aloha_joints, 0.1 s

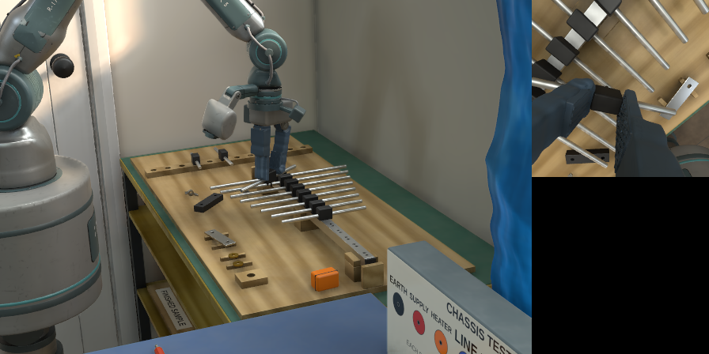R joints 10 31 110 -5 43 -131, 513 -102 125, -8 -4 -100, -82 -56 9, 26. Torso joints 147. Base. Camera 177 -1748 707, 19 92 -33, 97 -22 -5
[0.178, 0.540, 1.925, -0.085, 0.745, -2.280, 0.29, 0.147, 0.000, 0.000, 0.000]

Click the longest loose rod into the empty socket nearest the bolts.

[0.268, 0.608, 1.785, -0.081, 0.818, -2.219, 0.20, 0.147, 0.000, 0.000, 0.000]
